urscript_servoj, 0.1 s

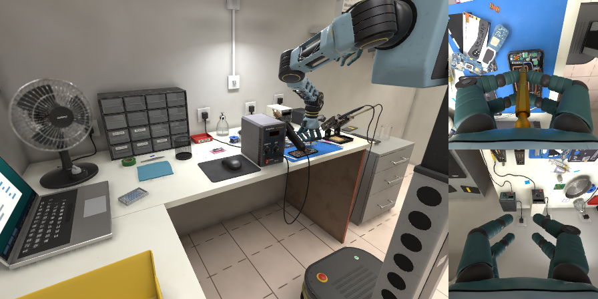R joints 53 52 -33 132 56 -106 -36, 476 -218 1172, 57 0 -82, 0 100 0, 30, tips 18 -23 131, 19 23 131, -19 23 131, -19 -23 131. L joints 69 8 -111 72 -105 61 -111, 432 2 796, 0 0 -100, -100 5 0, 5, tips 19 10 109, 19 -11 109, -19 -6 108, -19 6 108. Torso joints 788. Base. Camera -335 847 1214, 83 -41 -39, -45 -89 -2
servoj([0.9212, 0.9105, -0.5738, 2.3052, 0.9847, -1.8536, -0.6273]) # right
rq_move(187) # right
set_thumb([0.018, -0.023, 0.131]) # right
set_index([0.019, 0.023, 0.131]) # right
set_middle([-0.019, 0.023, 0.131]) # right
set_ring([-0.019, -0.023, 0.131]) # right
servoj([1.2049, 0.1348, -1.9456, 1.2626, -1.8245, 1.0713, -1.9292]) # left
rq_move(244) # left
set_thumb([0.019, 0.010, 0.109]) # left
set_index([0.019, -0.011, 0.109]) # left
set_middle([-0.019, -0.006, 0.108]) # left
set_ring([-0.019, 0.006, 0.108]) # left
set_torso([0.788])
set_base([0.000, 0.000, 0.0000])

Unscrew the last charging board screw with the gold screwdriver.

set_middle([-0.019, 0.024, 0.131]) # right
set_ring([-0.019, -0.024, 0.131]) # right
servoj([1.2181, 0.0872, -1.9706, 1.1759, -1.7622, 1.0524, -2.6267]) # left
rq_move(255) # left
set_thumb([0.019, 0.007, 0.107]) # left
set_index([0.019, -0.006, 0.105]) # left
set_middle([-0.019, -0.003, 0.106]) # left
set_ring([-0.019, 0.003, 0.106]) # left
